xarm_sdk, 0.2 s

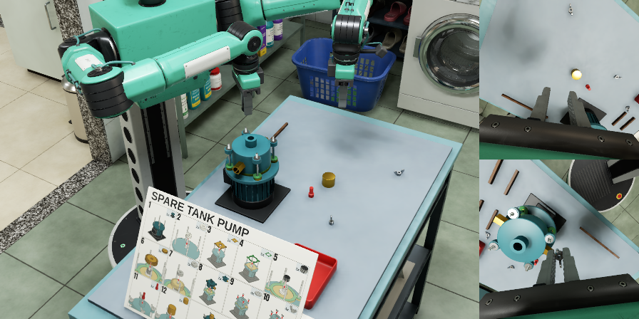R 457 54 264, -1 0 -100, -95 32 1, 13. L 574 292 260, 0 0 -100, 73 -69 0, 30. Base. Camera 1564 -676 1123, -67 42 -61, 56 83 -4
right.set_servo_cartesian([457.3, 53.9, 264.4, 179.4, 0.1, -108.5])
right.set_gripper_position(98)
left.set_servo_cartesian([573.8, 292.5, 259.6, -179.9, -0.2, 46.6])
left.set_gripper_position(232)
base.move(0.0, 0.0, 0.0)

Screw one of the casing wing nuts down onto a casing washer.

right.set_servo_cartesian([470.8, 40.0, 258.5, 179.3, 0.0, -105.0])
right.set_gripper_position(54)
left.set_servo_cartesian([573.9, 292.4, 259.7, -179.9, -0.3, 46.6])
